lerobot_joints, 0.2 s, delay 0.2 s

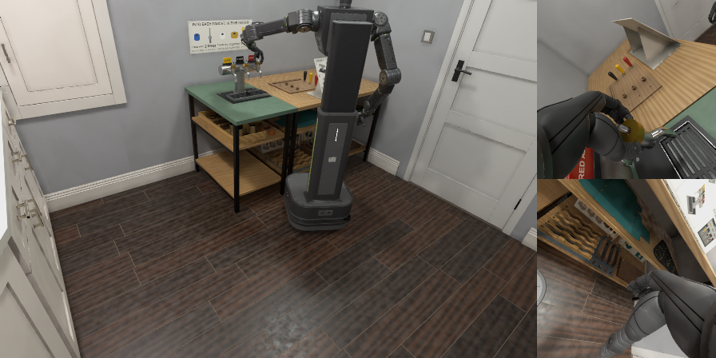R joints -40 13 0 83 1 -11 -2, 164 -299 660, -7 -19 -98, 99 13 -10, 81, tips 13 -10 103, 18 89 104, 3 90 105, -11 90 102, -24 88 86. L joints 54 63 -63 65 114 -62 -73, 536 413 992, 1 0 -100, -51 86 -1, 30, tips 12 -17 104, 20 -61 106, 4 -60 106, -9 -36 47, -18 -35 43. Torso joints 863. Base. Camera -1793 637 1515, 83 -12 -55, -12 -99 5
{"right_j1.pos": -39.9, "right_j2.pos": 12.7, "right_j3.pos": 0.2, "right_j4.pos": 83.4, "right_j5.pos": 1.1, "right_j6.pos": -11.4, "right_j7.pos": -1.7, "right_grip.pos": 100, "right_thumb_x.pos": 12.6, "right_thumb_y.pos": -10.4, "right_thumb_z.pos": 103.3, "right_index_x.pos": 17.7, "right_index_y.pos": 89.0, "right_index_z.pos": 104.2, "right_middle_x.pos": 3.4, "right_middle_y.pos": 89.7, "right_middle_z.pos": 105.3, "right_ring_x.pos": -10.5, "right_ring_y.pos": 90.0, "right_ring_z.pos": 102.2, "right_little_x.pos": -23.6, "right_little_y.pos": 87.9, "right_little_z.pos": 85.7, "left_j1.pos": 54.0, "left_j2.pos": 62.6, "left_j3.pos": -63.4, "left_j4.pos": 64.6, "left_j5.pos": 114.4, "left_j6.pos": -62.0, "left_j7.pos": -72.7, "left_grip.pos": 38, "left_thumb_x.pos": 11.5, "left_thumb_y.pos": -17.5, "left_thumb_z.pos": 104.4, "left_index_x.pos": 20.0, "left_index_y.pos": -60.8, "left_index_z.pos": 105.6, "left_middle_x.pos": 3.9, "left_middle_y.pos": -60.1, "left_middle_z.pos": 105.7, "left_ring_x.pos": -8.7, "left_ring_y.pos": -35.6, "left_ring_z.pos": 47.0, "left_little_x.pos": -18.2, "left_little_y.pos": -34.7, "left_little_z.pos": 42.8, "t1.pos": 862.8, "forward.pos": 0.0, "left.pos": 0.0, "turn_left.pos": 0.0}

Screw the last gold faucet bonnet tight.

{"right_j1.pos": -39.8, "right_j2.pos": 12.7, "right_j3.pos": 0.2, "right_j4.pos": 83.4, "right_j5.pos": 1.1, "right_j6.pos": -11.4, "right_j7.pos": -1.7, "right_grip.pos": 100, "right_thumb_x.pos": 12.5, "right_thumb_y.pos": -10.3, "right_thumb_z.pos": 103.3, "right_index_x.pos": 17.8, "right_index_y.pos": 89.0, "right_index_z.pos": 104.3, "right_middle_x.pos": 3.3, "right_middle_y.pos": 89.6, "right_middle_z.pos": 105.3, "right_ring_x.pos": -10.6, "right_ring_y.pos": 89.9, "right_ring_z.pos": 102.2, "right_little_x.pos": -23.7, "right_little_y.pos": 87.8, "right_little_z.pos": 85.8, "left_j1.pos": 54.0, "left_j2.pos": 62.6, "left_j3.pos": -63.4, "left_j4.pos": 64.5, "left_j5.pos": 114.2, "left_j6.pos": -62.0, "left_j7.pos": -72.4, "left_grip.pos": 50, "left_thumb_x.pos": 12.3, "left_thumb_y.pos": -12.5, "left_thumb_z.pos": 104.4, "left_index_x.pos": 20.2, "left_index_y.pos": -66.3, "left_index_z.pos": 105.6, "left_middle_x.pos": 4.4, "left_middle_y.pos": -65.8, "left_middle_z.pos": 105.8, "left_ring_x.pos": -8.6, "left_ring_y.pos": -34.3, "left_ring_z.pos": 49.2, "left_little_x.pos": -17.5, "left_little_y.pos": -33.7, "left_little_z.pos": 43.8, "t1.pos": 862.7, "forward.pos": 0.0, "left.pos": 0.0, "turn_left.pos": 0.0}
